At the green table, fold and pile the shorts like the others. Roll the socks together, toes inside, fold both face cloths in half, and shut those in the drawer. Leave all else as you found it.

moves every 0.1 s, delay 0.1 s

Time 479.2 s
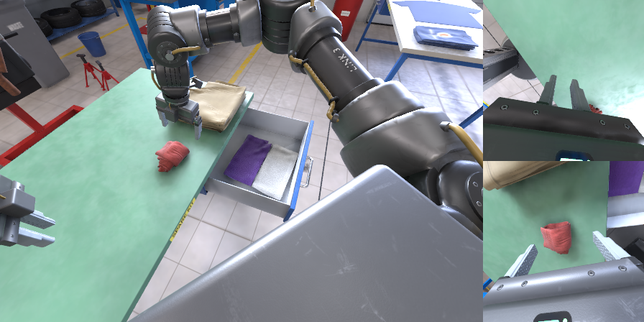C554 R446614364482598507592520466108e517533355 L407597276500600500450500587028e368501235 E470554

hold
hold
hold
hold
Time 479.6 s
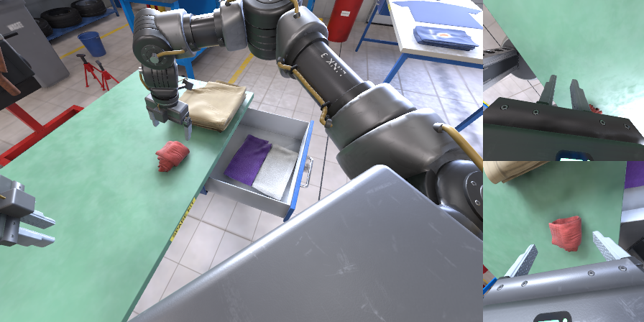C554 R442614364481598507591521465108e515533355 L407596276500600500450500587028e368501235 E470554

R497510497499501496500
R494521494497502493497
R492527492496503491500
R492527493497504491497
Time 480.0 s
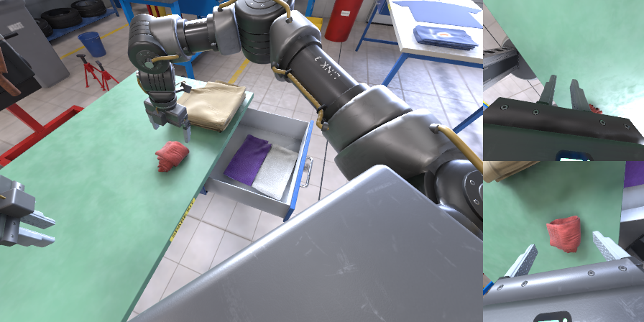C554 R441620362487599505592514463105e507537351 L407596276500600500450500587028e368501235 E470554

R493526492497503491500
R494525492497503492500e467513478
R496521494498502495500
R498516498
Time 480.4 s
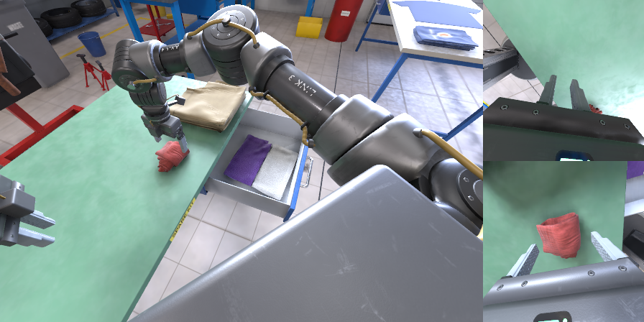C554 R438630359499600500591501458102e494543343 L407596276500600500450500587028e368501235 E470554

R500515499
R500515499500500500500
R500515499
R499514499
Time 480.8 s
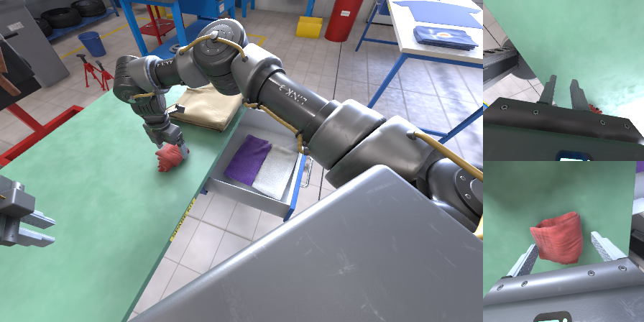C554 R437637359500600500591500458102e493547343 L407596276500600500450500587028e368501235 E470554

R500515499
R500514499
R500509500
hold
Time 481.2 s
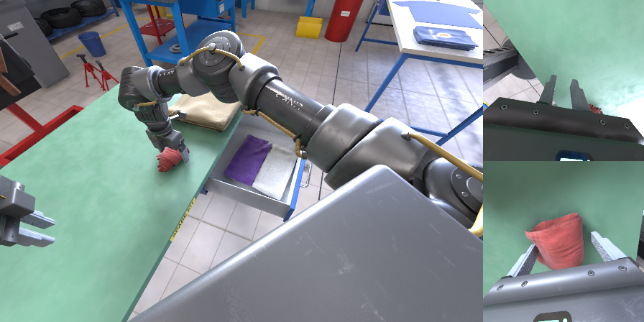C554 R437642358500600500591500458102e493551342 L407597276500600500450500587028e368501235 E470554

R500500500
R500499499500500500488
hold
hold
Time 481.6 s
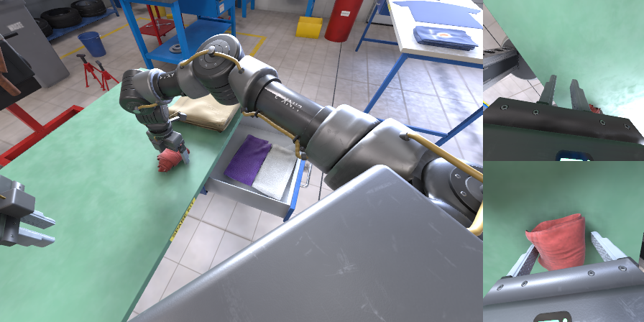C554 R437643358500600500591500458091e493551342 L407597276500600500450500587028e368501235 E470554

R501500500
R501500500500500500488
R500500500
hold
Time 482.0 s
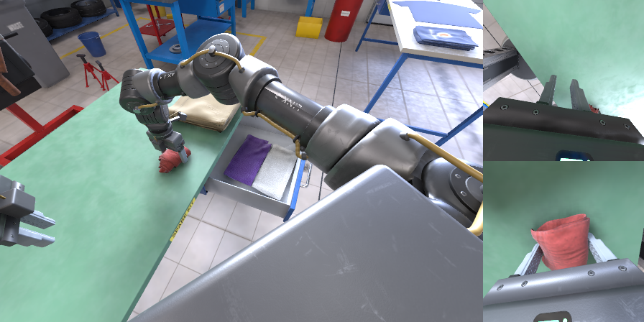C554 R437643358500600500591500458078e493551343 L407597276500600500450500587028e368501235 E470554

hold
hold
R500500500500500500490
R500500500500500500490
R500500500500500500497
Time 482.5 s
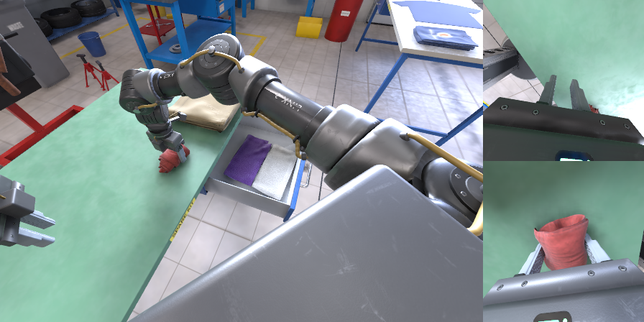C554 R437643358500600500591500458068e493551342 L407597276500600500450500587028e368501235 E470554

hold
hold
hold
R500500500500500500490
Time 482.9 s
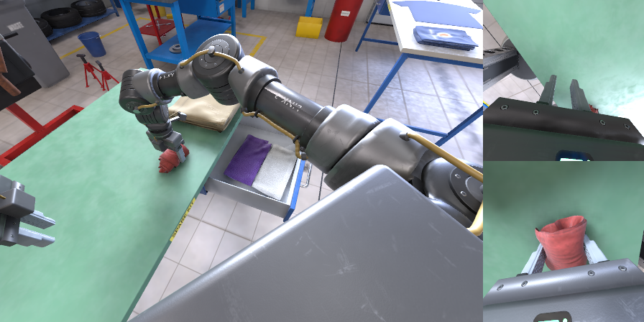C554 R437643358500600500591500458065e493551342 L407597276500600500450500587028e368501235 E470554

hold
R500500501500500500497
hold
R500500500
